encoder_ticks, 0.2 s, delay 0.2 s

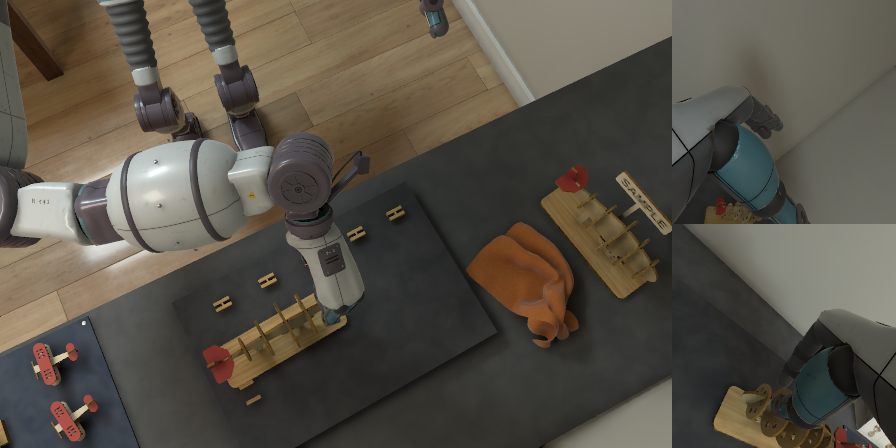R joints 108 10 -75 93 38 -98 60, 781 151 973, 6 -21 -98, 99 15 3, 3, tips 21 41 153, 24 75 155, 9 55 92. L joints 30 143 20 140 -113 100 24, 567 404 1357, 90 37 -23, 38 -93 0, 119, tips 21 14 152, 30 -130 154, 6 -130 154. Torso joints 391. Camera 965 112 1984, -28 8 -96, 29 96 0
3280,2163,1192,3109,2478,935,2728,3,21,41,153,24,75,155,9,55,92,2386,3675,2280,3646,764,3182,2326,119,21,14,152,30,-130,154,6,-130,154,391

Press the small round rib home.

3272,2165,1190,3111,2472,940,2732,4,21,40,153,24,75,155,9,55,93,2386,3675,2280,3646,764,3182,2326,119,21,13,152,30,-130,154,6,-130,154,391
